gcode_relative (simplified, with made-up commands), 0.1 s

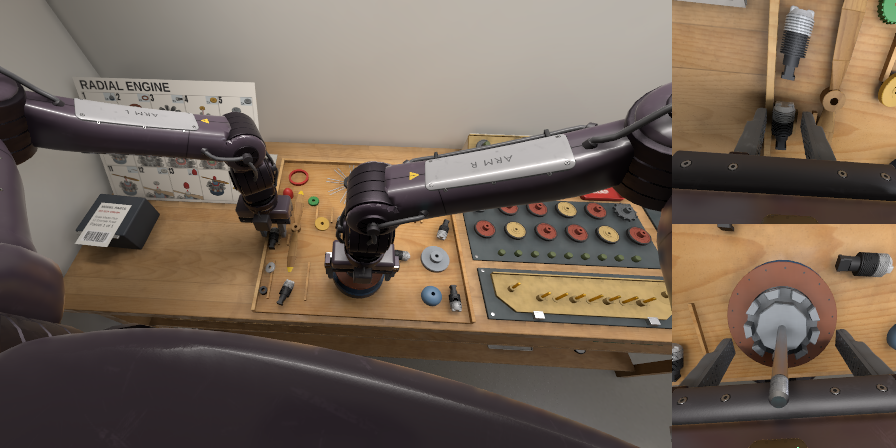R 368 23 67, 7 1 -100, 18 -98 0, 110. L 443 249 34, 0 -1 -100, 18 -98 1, 37. Base. Head 13 58. Camera 124 18 650, 52 12 -85, 23 -97 0

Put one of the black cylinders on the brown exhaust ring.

T2 G91 G1 X0.4 Y-0.3 Z0.0 A0.2 B0.1 C0.0 S8.8
